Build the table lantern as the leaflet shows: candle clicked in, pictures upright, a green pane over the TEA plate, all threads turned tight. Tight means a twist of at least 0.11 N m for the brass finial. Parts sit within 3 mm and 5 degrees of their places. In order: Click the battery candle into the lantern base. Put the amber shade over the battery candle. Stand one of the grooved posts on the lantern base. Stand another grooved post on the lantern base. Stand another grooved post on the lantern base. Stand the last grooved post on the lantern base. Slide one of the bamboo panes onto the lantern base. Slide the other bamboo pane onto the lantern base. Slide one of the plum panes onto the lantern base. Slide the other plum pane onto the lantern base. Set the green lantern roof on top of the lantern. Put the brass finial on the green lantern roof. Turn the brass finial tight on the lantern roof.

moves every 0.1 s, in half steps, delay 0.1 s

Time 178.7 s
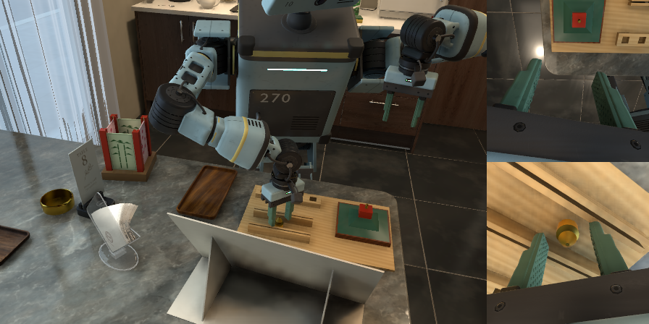C532 R528684466500600500415500448046e456599467 L596606473500600500411500545056e664561509

R501494503
R500484504
R498478504500502500500
R498480504
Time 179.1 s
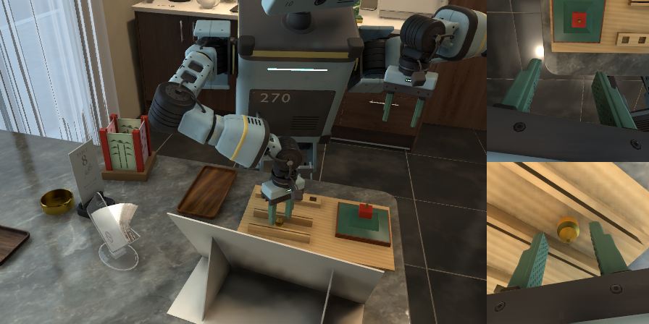C532 R528681467500600500414500449046e456598467 L596607473500600500411500545056e664561509

R499488502
hold
hold
R501498503500516500500
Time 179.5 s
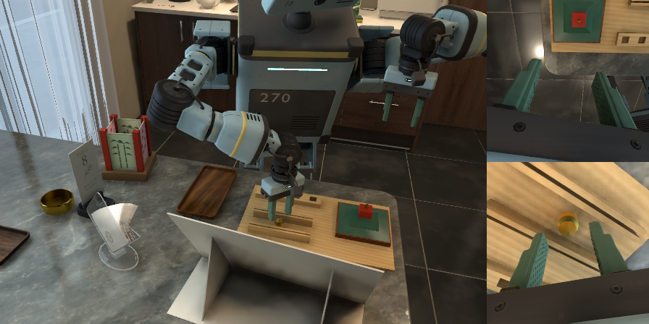C532 R528680467500600500414500449046e455597467 L596607473500600500411500545056e664561509

R502494505500536500500e504496500
R503490508499550502500
R505488509499560502500
R504488511500564500500
